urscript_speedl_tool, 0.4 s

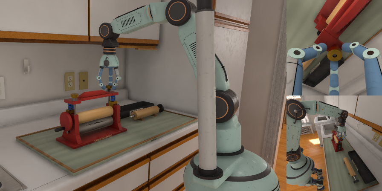R -153 203 1151, 0 100 0, -86 1 51, 35, tips 0 -25 147, 22 13 147, -22 12 147. Base. Camera 426, 1 21 98, 100 -4 0

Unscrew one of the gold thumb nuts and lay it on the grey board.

speedl(in_tool([0.000, 0.001, 0.000, 0.00, 0.01, 2.09]), a=5)
rq_move(192)
set_thumb([0.000, 0.000, 0.000])
set_index([0.000, 0.000, 0.000])
set_middle([0.000, 0.000, 0.000])
set_base([0.000, 0.000, 0.000])
